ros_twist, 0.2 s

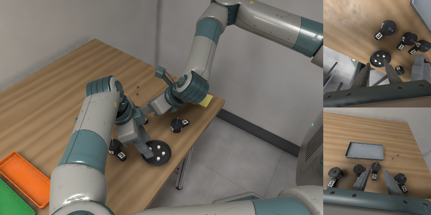R 621 18 74, 64 -11 -76, -16 -99 0, 52. L 527 158 79, -30 -26 -92, 65 -76 0, 50. Camera 297 542 726, 31 -62 -72, -86 -50 6

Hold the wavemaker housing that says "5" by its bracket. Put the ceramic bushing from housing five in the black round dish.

right_twist: {linear: {x: -0.010, y: -0.066, z: 0.152}, angular: {x: 0.00, y: 0.00, z: 0.00}}
right_gripper: {position: 0.060}
left_twist: {linear: {x: 0.007, y: 0.051, z: 0.138}, angular: {x: -0.01, y: -0.01, z: 0.01}}
left_gripper: {position: 0.060}
